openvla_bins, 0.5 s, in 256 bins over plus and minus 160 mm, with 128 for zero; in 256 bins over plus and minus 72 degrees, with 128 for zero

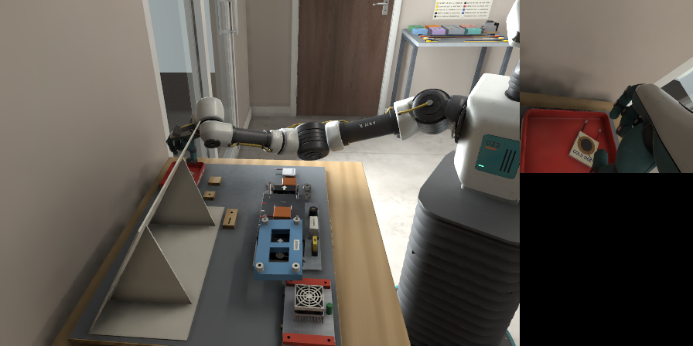R -243 -43 1185, -8 81 58, -78 -41 47, 27, tips 16 17 107, 16 76 107, 6 43 74, -10 40 66, -22 40 58. Base. Camera 1466, -2 -85 -52

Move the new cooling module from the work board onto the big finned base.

127 111 118 128 128 129 75 128 128 128 128 128 128 128 128 128 128 128 128 129 127 129 128 128 128
